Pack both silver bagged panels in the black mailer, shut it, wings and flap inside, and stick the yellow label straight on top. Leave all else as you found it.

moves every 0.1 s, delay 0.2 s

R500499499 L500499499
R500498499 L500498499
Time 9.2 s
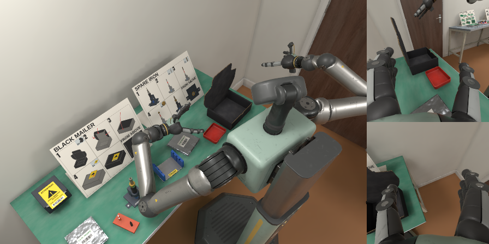C551 R622736543461554575589499546126t500425645i523574647m500574647r477574647e707718449 L509761463588507547545521413126t500576645i523426647m500426647r477426647e461775357

R500495499e500495501 L500495499e500495500
R500490498e500491500 L500490499e500490500
R500486498e500486500 L500487498e500486500
R501482498e500483500 L500483498e500483500
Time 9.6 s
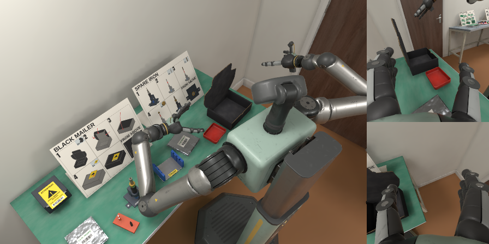C551 R621734544461554575589499546126t500425645i523574647m500574647r477574647e707716449 L509759463588507547545521413126t500576645i523426647m500426647r477426647e461773357

R500478499e500479501 L500478499e500480501
R500475499e500478502 L500475499e499479501
R500474499e500478503 L500475499e499479501
R500476499e500479502 L500476499e500479501
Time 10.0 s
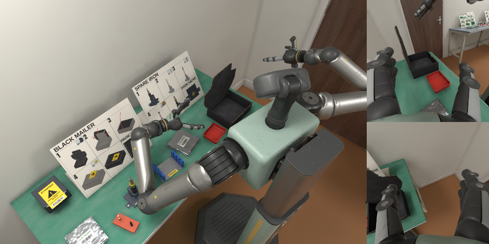C551 R622723543461554575589499546126t500425645i523574647m500574647r477574647e707707450 L509749463588507547545521413126t500576645i523426647m500426647r477426647e461764357

R500477499e500479501 L501477499e500479501
R500479499e500479500 L501479499e500479500
R500480498e500480500 L500480498e500480500
R500478498e500480501 L500479498e500480500
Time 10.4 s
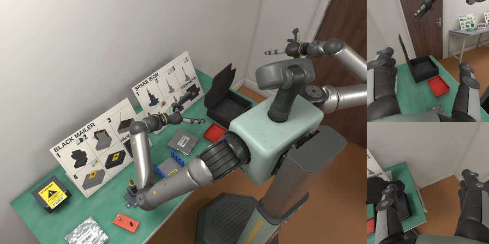C551 R621715544461554575589499546126t500425645i523574647m500574647r477574647e707698450 L510740463588507547545521413126t500576645i523426647m500426647r477426647e461755358

R500478499e500480501 L500479499e500480500
R500480499e500480500 L500481499e500480500
R500479499e500480500 L500480499e500480500
R500479498e500480500 L500479498e500480500
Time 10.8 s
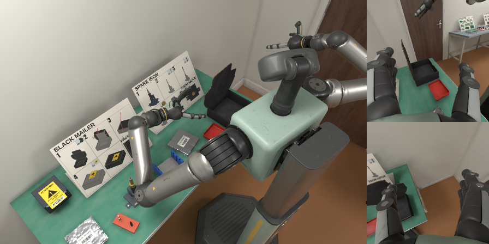C551 R621706544461554575589499546126t500425645i523574647m500574647r477574647e707689450 L509731463588507547545521413126t500576645i523426647m500426647r477426647e461746357

R500481498e500481500 L500480498e500480500
R501479499e500480501 L500479499e500480501
R501478499e500479501 L500479499e500480501
R500479498e500480501 L500480499e500480500
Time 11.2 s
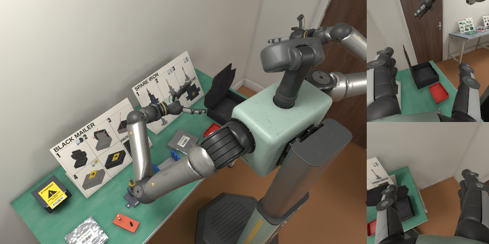C551 R622697544461554575589499546126t500425645i523574647m500574647r477574647e707680450 L509722463588507547545521413126t500576645i523426647m500426647r477426647e461737357

R500480498e500480500 L500481499e500480500
R500480499e500480500 L500480498e500480500
R500479499e500480501 L500479498e500480500
R500479498e500479501 L500479499e500480501
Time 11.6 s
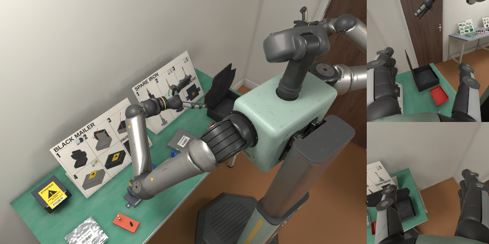C551 R622688544461554575589499546126t500425645i523574647m500574647r477574647e707671450 L509714463588507547545521413126t500576645i523426647m500426647r477426647e461728357

R500478498e500479501 L500479499e500480501
R500478499e500480501 L500479498e500480500
R500479499e500480501 L500479498e500480500
R500481498e500480500 L501480499e500480500
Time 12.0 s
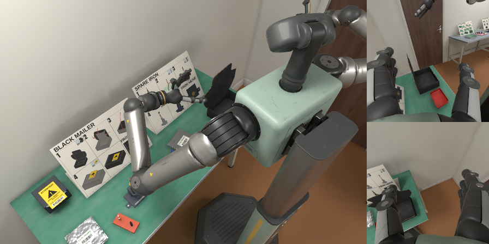C551 R622679544461554575589499546126t500425645i523574647m500574647r477574647e707662450 L509705463588507547545521413126t500576645i523426647m500426647r477426647e461720357

R500480498e500480500 L501480499e500480501
R500480498e500480500 L500481498e500480500
R500484499e500482499 L500484498e501481499
R500488499e500485499 L500488499e501484500
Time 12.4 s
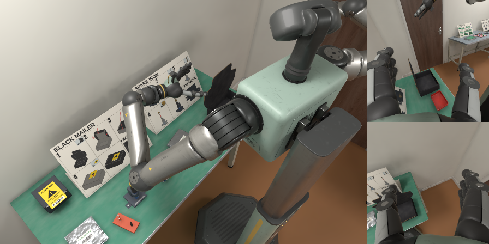C551 R621671543461554575589499546126t500425645i523574647m500574647r477574647e707653450 L509696463588507547545521413126t500576645i523426647m500426647r477426647e461711357

R500492498e500491499 L500493499e500491500
hold
hold
hold
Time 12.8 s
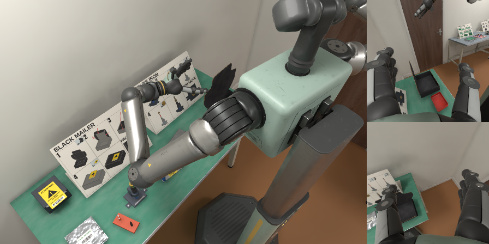C551 R621668543461554575589499546126t500425645i523574647m500574647r477574647e707649449 L509693463588507547545521413126t500576645i523426647m500426647r477426647e462706357

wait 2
B497503502
B489510508
B480519514
B471528520
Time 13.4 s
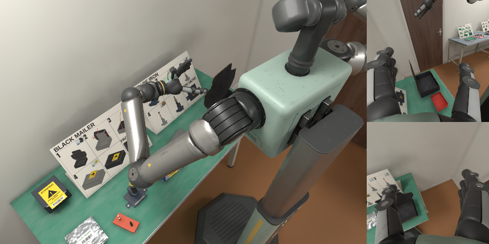C551 R620668543460554574588500547126t500425645i523574647m500574647r477574647e706649448 L509693461587507548546521414126t500576645i523426647m500426647r477426647e461706353

B463535526
B458539530
B455541531
B455541531
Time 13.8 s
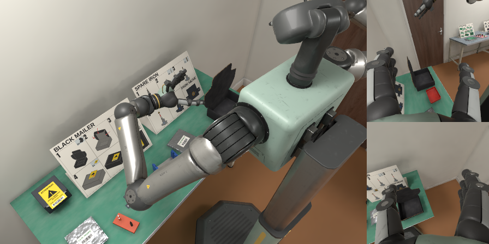C551 R607667525456554572585499553126t500425645i523574647m500574647r477574647e699649435 L502693437584507554551521417126t500576645i523426647m500426647r477426647e462706322

B458538529
B463534526
B469529522
B476522517
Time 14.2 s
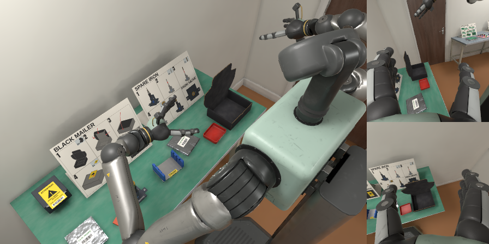C551 R592667500449554567580499560126t500425645i523574647m500574647r477574647e692649421 L495693402579507561559521422126t500576645i523426647m500426647r477426647e466706287

B485514511
hold
R502502505
hold
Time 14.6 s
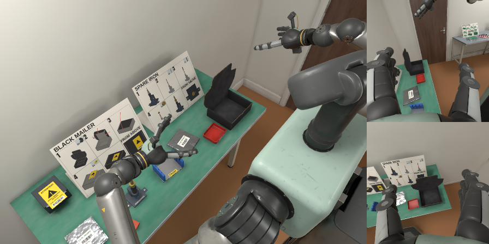C551 R586667487447554565577499564126t500425645i523574647m500574647r477574647e689649415 L493693385576506565562522425126t500576645i523426647m500426647r477426647e468706273

hold
hold
hold
R500497495
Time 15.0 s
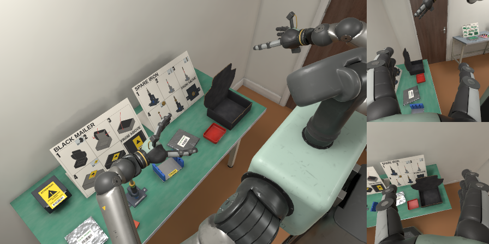C551 R586668491447554565577500564126t500425645i523574647m500574647r477574647e689649415 L493693389576507565562521425126t500576645i523426647m500426647r477426647e468706274

R499499499
R497500502499501501500 L500500501
R495500502498501503500
R494499501497501504500
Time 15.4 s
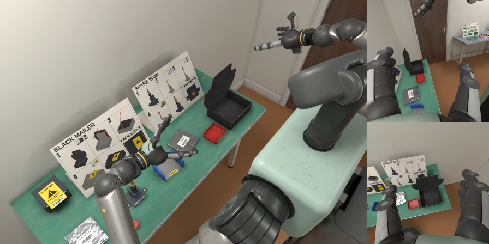C551 R585667489447554565577500563126t500425645i523574647m500574647r477574647e689649416 L493693387576507565562521425126t500576645i523426647m500426647r477426647e468706274

R492497500496502505500e496494509
R488497500495503506500e495491511
R485497501494504508500e493491514
R482498502493504509500e492493516
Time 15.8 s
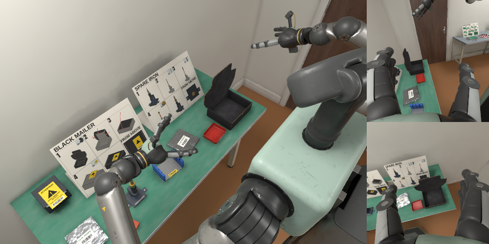C551 R582667490445554564579508561126t500425645i523574647m500574647r477574647e687647419 L493693388576507565562521425126t500576645i523426647m500426647r477426647e468706274

R479499502491504510500e491491517
R477499502490505512500e488490519
R475500501488506513500e488492520
R472501500487506514500e486494522
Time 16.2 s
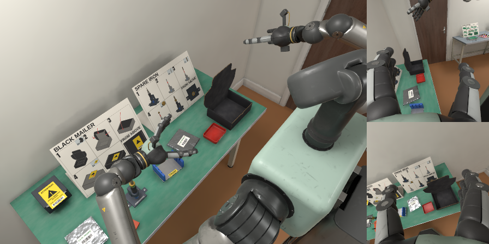C551 R572667492441553560580530552126t500425645i523574647m500574647r477574647e684643427 L493693388576507565562521425126t500576645i523426647m500426647r477426647e468707274

R470503499485506514500e484497524
R467505498483507515500e482498525
R464506497481508517500e481500525
R463509495480508517500e480502524
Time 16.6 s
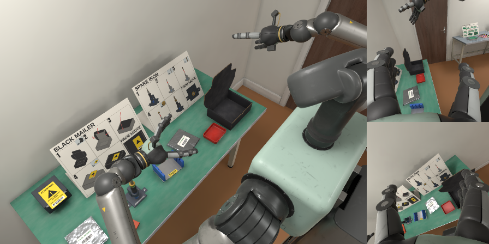C551 R560668493436553555576554537126t500425645i523574647m500574647r477574647e677641437 L493693388576507565562521425126t500576645i523426647m500426647r477426647e468707274

R461510494477509518500e477503525
R460512492474510519500
R460514490472511519500
R460517489471511519500
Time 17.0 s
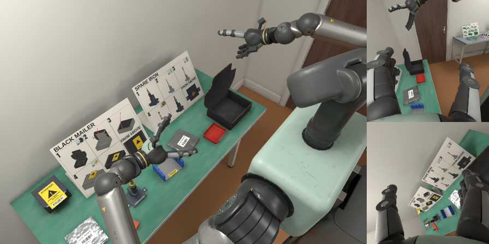C551 R540674491427552546557582499126t500425645i523574647m500574647r477574647e667643448 L493693388576507565562521425126t500576645i523426647m500426647r477426647e468706274

R459519488468512519500
R461521486466513519500e472523519 Le499500501
R462522485464514519500e472528516
R464525483461515518500e474532514
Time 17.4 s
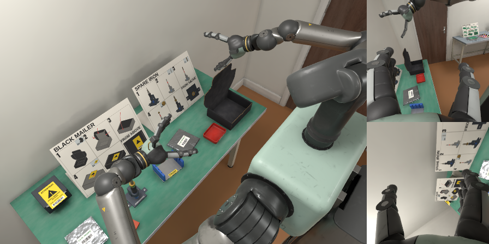C551 R524681487421550537533584456126t500425645i523574647m500574647r477574647e655651457 L493693388576507565562521425126t500576645i523426647m500426647r477426647e468706273

R466524483461516518500e474533510
R468527484459517517500e474537506
R471528485458517516500e476539502
R474529484457518516500e478540498
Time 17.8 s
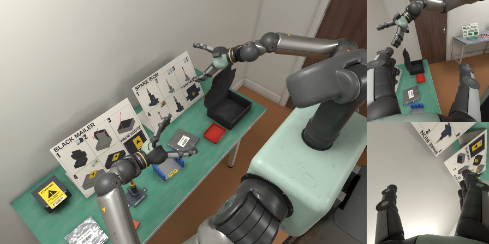C551 R506694479415546527492540409126t500425645i523574647m500574647r477574647e644665462 L493693388576507565562521425126t500576645i523426647m500426647r477426647e468706273

R477529486457520515500e480541494
R480531487456521515500e481542490
R484531488456521514500e484541486
R487532490457521513500e486540483
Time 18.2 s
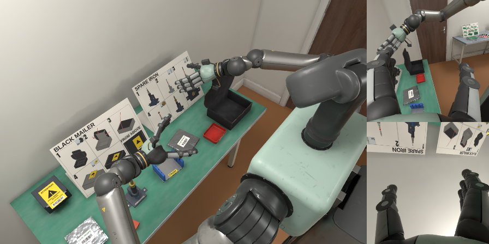C551 R495708473413542524462472412126t500425645i523574647m500574647r477574647e635683459 L493693388576507565562521425126t500576645i523426647m500426647r477426647e468706273

R490532492458522512500
R493533492459523511500
R496533493460523511500
R498535493461524511500
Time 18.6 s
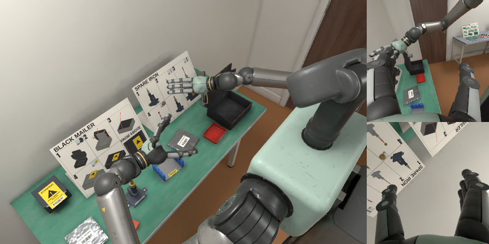C551 R490721470413542526450425457126t500425645i523574647m500574647r477574647e630699451 L493693387576507565562521425126t500576645i523426647m500426647r477426647e468706273

R501535494463524510500
R504535494464523509500
R506534494466523508500
R508535493468523508500e496522474
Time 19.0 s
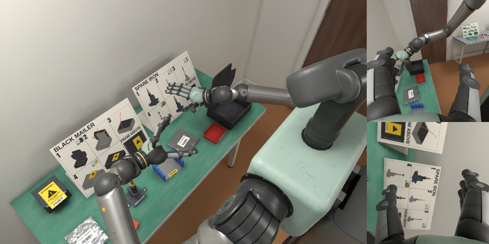C551 R490736467417546531460411524126t500425645i523574647m500574647r477574647e628713439 L493693387576507565562521425126t500576645i523426647m500426647r477426647e468706273

R509534492470522507500e497518475
R510533492472521506500e497517475
R511531491474521506500e497516475
R512530491477520505500e498514476
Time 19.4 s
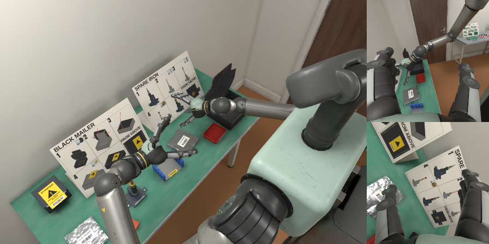C551 R493752464423553535487433573126t500425645i523574647m500574647r477574647e627721427 L493693387576507565562521425126t500576645i523426647m500426647r477426647e468706273

R512527490479519504500e498511477
R511525491481517504500e498509480
R510522492484515503500e499508483
R510519492487513502500e499507485
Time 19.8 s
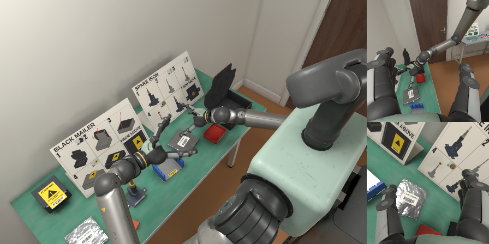C551 R498766460430561537519465592126t500425645i523574647m500574647r477574647e627726417 L493693387576507565562521425126t500576645i523426647m500426647r477426647e468706273

R509515493489511502500e499505487
R508512494491508502500e499504489
R506510495493506501500e499503492
R504507496495505501500e498502495
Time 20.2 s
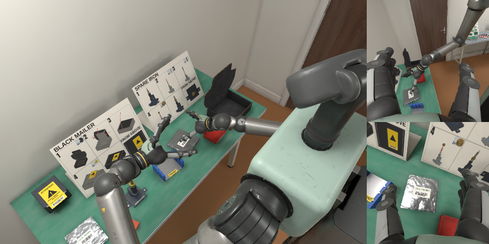C551 R502774457435566538536483592126t500425645i523574647m500574647r477574647e627729411 L493693387576507565562521425126t500576645i523426647m500426647r477426647e468706273

R503503498
hold
R501499500
hold
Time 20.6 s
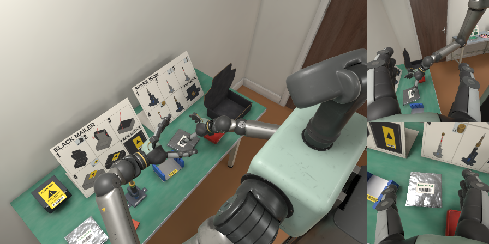C551 R503776456436567537540487591126t500425645i523574647m500574647r477574647e627729410 L493693387576507565562521425126t500576645i523426647m500426647r477426647e468706273

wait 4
R502498500
hold
hold
hold
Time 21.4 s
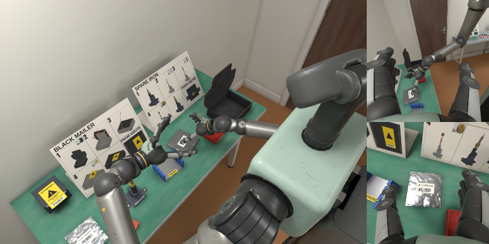C551 R503776456436567538540487591126t500425645i523574647m500574647r477574647e627729410 L493693387576507565562521425126t500576645i523426647m500426647r477426647e468706273

Lt500503499i500497499m500497499r500497499
Lt500511494i500489495m500489495r500489495
Lt500520487i500479488m500479488r500479488
Lt500523483i500480487m500480487r500480487
Lt500520483i500482487m500482487r500482487
Lt500512489i500489491m500489491r500489491
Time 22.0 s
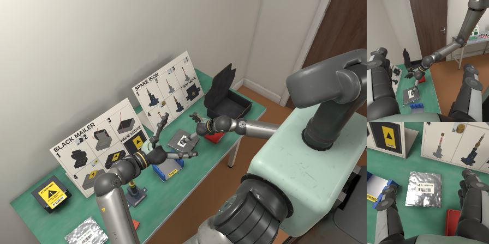C551 R503776456436567538540487591126t500425645i523574647m500574647r477574647e627729410 L493693387576507565562521425126t500594633i523407636m500407636r477407636e468706273

hold
hold
hold
Rt500497499i500503499m500503499r500503499
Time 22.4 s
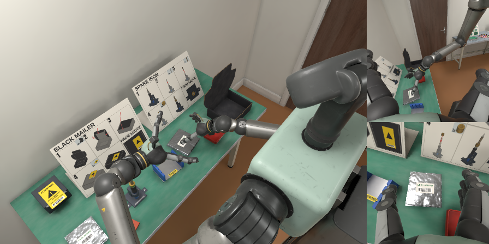C551 R503776456436567538540487591126t500425645i523574647m500574647r477574647e627729410 L493693387576507565562521425126t500602625i523398629m500398629r477398629e468706273

Rt500489493i500511494m500511494r500511494
Rt500480486i500521488m500521488r500521488
Rt500477482i500524484m500524484r500524484
Rt500481484i500519486m500519486r500519486
hold
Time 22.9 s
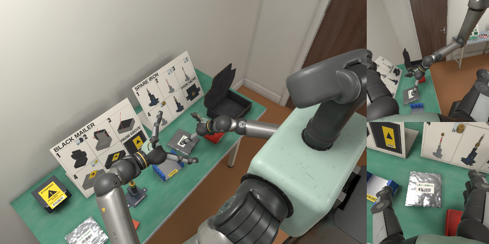C551 R503776456436567538540487591126t500407633i523595635m500595635r477595635e627729410 L493693387576507565562521425126t500602625i523398629m500398629r477398629e468706273

Ri500505496m500505496r500505496
hold
Rt500499500i500499501m500499501r500499501 Lt500498501i500501500m500501500r500501500
R501504499t500503504i500494504m500494504r500494504 L495505496499497500500t500495504i500505503m500505503r500505503
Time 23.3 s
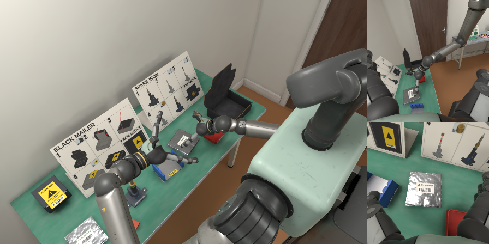C551 R503776456436567538540487591126t500399625i523602629m500602629r477602629e627729410 L493693387576507565562521425126t500602625i523398629m500398629r477398629e468706273

R501510499t500507506i500490506m500490506r500490506 L487513490497493500500t500492507i500508505m500508505r500508505
R501513499500501500500t500510509i500488507m500488507r500488507 L477522482494488500500t500489509i500509506m500509506r500509506
R501513499t500512510i500488508m500488508r500488508 L469530477492484500500t500489509i500511507m500511507r500511507
R501509499t500511509i500489508m500489508r500489508 L466534475492482500500t500489509i500511508m500511508r500511508
Rt500511508i500495504m500495504r500495504 L464535475492481500500t500490508i500507505m500507505r500507505
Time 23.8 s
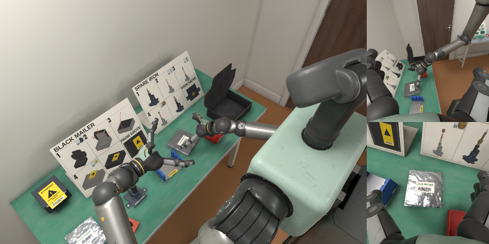C551 R503780456436567538540487591126t500405631i523591636m500591636r477591636e626730409 L485701382567511574572516433126t500594632i523407635m500407635r477407635e473705261

R501500500t500506504i500495503m500495503r500495503 L464535475491481500500t500496503i500506504m500506504r500506504
L464535476491481500500t500495503
Rt500506503i500495503m500495503r500495503 L465535477491481500500
Rt500502502i500499501m500499501r500499501 L465535476491481500500i500502501m500502501r500502501
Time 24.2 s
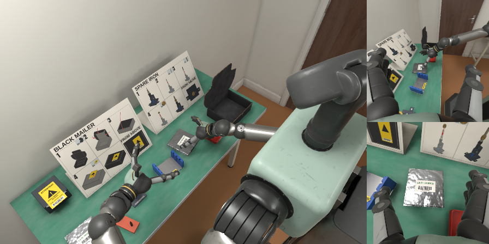C551 R503782456436567538540487591126t500415639i523583642m500583642r477583641e626730408 L468717372543521587588509454126t500585639i523417641m500417641r477417641e483703246

Rt500504502i500498501m500498501r500498501 L464535476491481500500
Rt500501500i500501499m500501499r500501499 L464535476490481501500
Rt500500499 L465534477491481501500
Rt500499499 L465535477491480500500
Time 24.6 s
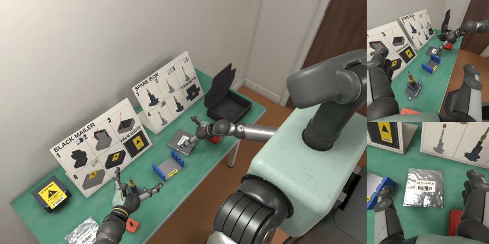C551 R503782456436567538540487591126t500418641i523580643m500580643r477580643e626730408 L450733361517534593598504480126t500583640i523419642m500419642r477419642e491702239

L464535477491480500500
L465534478491481501500
L465534477491481500500
L465534478491481500500
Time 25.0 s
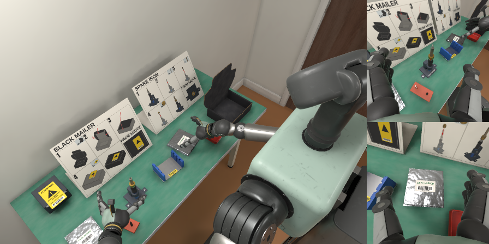C551 R503782456436567538540487591126t500418641i523581642m500581642r477581642e626730408 L433749351490546588600503509126t500583641i523419643m500419643r477419643e497705238

L464535477490481500500
L464535478490481500500
L464535478491480501500
L466533479491481501500
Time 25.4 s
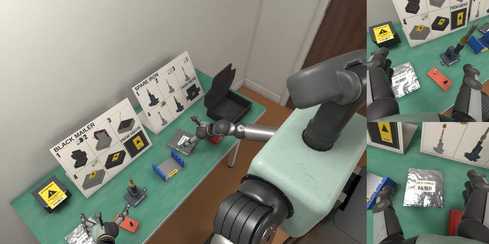C551 R503782456436567538540487591126t500418641i523581642m500581642r477581642e626730408 L416765340467558575593505537126t500583641i523419643m500419643r477419643e499710242

L471528482492484500500
L478521487494488500500
L487512493496492501500
hold
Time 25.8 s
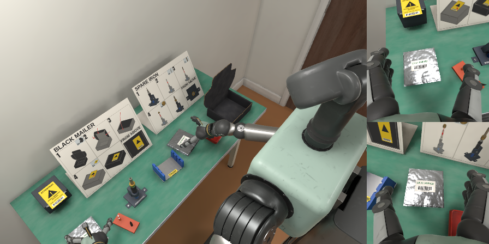C551 R503782456436567538540487591126t500418641i523581642m500581642r477581642e626730408 L400781330450566555580511559126t500583641i523419643m500419643r477419643e498715249

hold
L501498500500500500500
hold
hold
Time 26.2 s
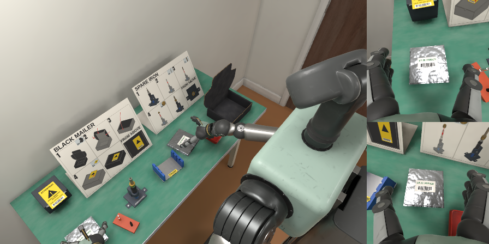C551 R503782456436567538540487591126t500418641i523581642m500581642r477581642e626730408 L399782330448567552578513561126t500583641i523419643m500419643r477419643e498716250

R498504501499500499500 L499503503499500499500
R494511502498499497500 L496510505498500498500
R490519504497499495500 L492517508496501496500
R486525505496500494500 L489523511495501495500
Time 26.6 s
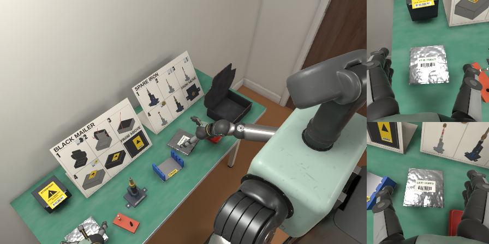C551 R503784456437568537540487591126t500418641i523581642m500581642r477581642e624730409 L398783330448568552578513561126t500583641i523419643m500419643r477419643e496716252

R486525505496500494500 L489524511495501495500
R489523504497499495500 L492523509496501496500
R494519503e483499506 L495518506497500498500
R497516501499500499500 L499515503
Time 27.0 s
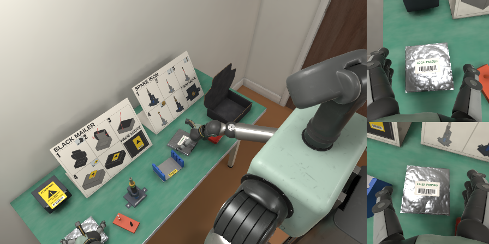C551 R496796459444576533538489592126t500418641i523581642m500581642r477581642e612731410 L392795335455576547580511559126t500583641i523419643m500419643r477419643e488718263

R500512501 L500511502
R500508501 L500508502
R500505500 L500504500
L501501500
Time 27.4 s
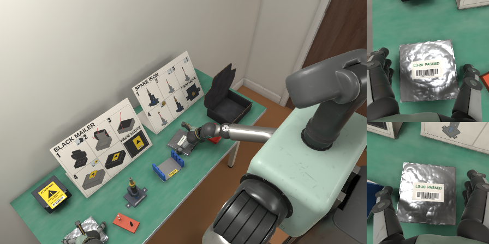C551 R495802460445577532538489592126t500418641i523581642m500581642r477581642e608731411 L391801336455576546580511559126t500583641i523419643m500419643r477419643e486719268

hold
hold
hold
L501498500
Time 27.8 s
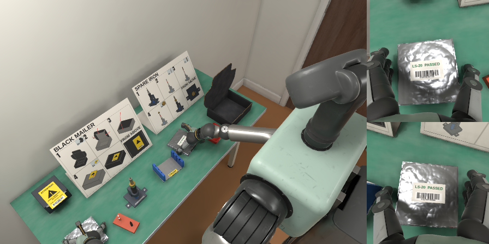C551 R495802459445577532538489592126t500418641i523581642m500581642r477581642e608731411 L391802336455576546580511559126t500583641i523419643m500419643r477419643e486719268

L501498500
L501497500
L502497500
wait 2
R501500501t500498499 L501499500
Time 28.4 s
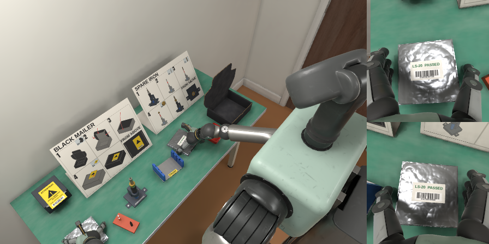C551 R495803459445577532538489592126t500418641i523581642m500581642r477581642e608731411 L392801337455576546580511559126t500583641i523419643m500419643r477419643e486719268

Rt500501501i500497502m500497502r500497502 Lt500496502i500504502m500504502r500504502
R501500501t500505503i500493504m500493504r500493504 Lt500493504i500508504m500508504r500508504
R501500501t500509505i500490504m500490504r500490504 L500500500t500490504i500511504m500511504r500511504
Rt500511504i500489503m500489503r500489503 Lt500490503i500511503m500511503r500511503
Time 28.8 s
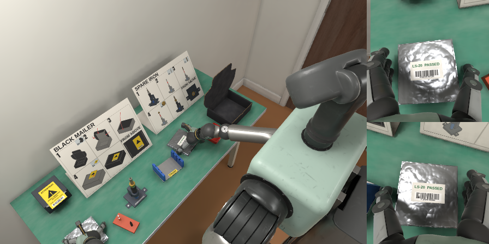C551 R495803460445577532538489592126t500419642i523577645m500578645r477578644e608731411 L391802337455576546580511559126t500579643i523423645m500423645r477423645e486719268

Rt500509502i500490501m500490501r500490501 Lt500491502
Rt500507501 Lt500495500i500505500m500505500r500503500
Ri500495500m500495500r500500501 Lt500497500i500504500m500504500r500499500
Rt500497500i500499501m500499501r500498501 Lt500509497i500504500m500504500
